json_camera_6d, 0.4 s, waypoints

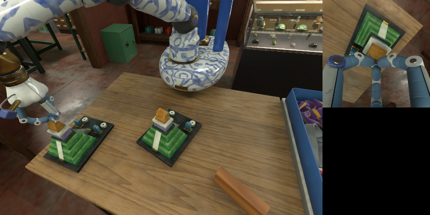R -355 38 491, 8 72 69, -93 -19 30, 8, tips 0 -13 133, 9 5 133, -11 6 133. Base. Camera 1318, -7 -72 -69
{"arm": {"position": [-0.355, 0.038, 0.491], "rotation": [-0.348, 0.669, -0.658, -0.934, -0.189, 0.302], "gripper": 0.008, "thumb": [0.000, -0.013, 0.133], "index": [0.009, 0.005, 0.133], "middle": [-0.011, 0.006, 0.133]}, "base": [0.000, 0.000, 0.000]}

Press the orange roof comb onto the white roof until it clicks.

{"arm": {"position": [-0.355, 0.045, 0.497], "rotation": [-0.347, 0.668, -0.658, -0.935, -0.189, 0.302], "gripper": 0.000, "thumb": [0.000, -0.003, 0.127], "index": [-0.003, -0.002, 0.123], "middle": [0.002, -0.001, 0.124]}, "base": [0.000, 0.000, 0.000]}
